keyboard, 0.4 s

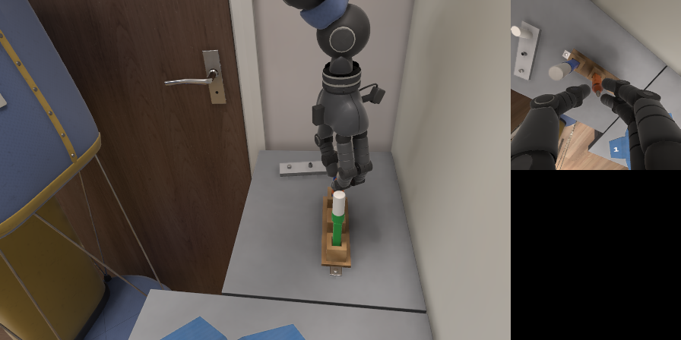R 116 440 552, 1 100 -1, 35 -1 -94, 18, tips 0 -21 177, 15 19 178, -15 20 178. Camera 590, -6 60 80, 100 9 0

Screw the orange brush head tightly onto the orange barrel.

> a1 f1 q35
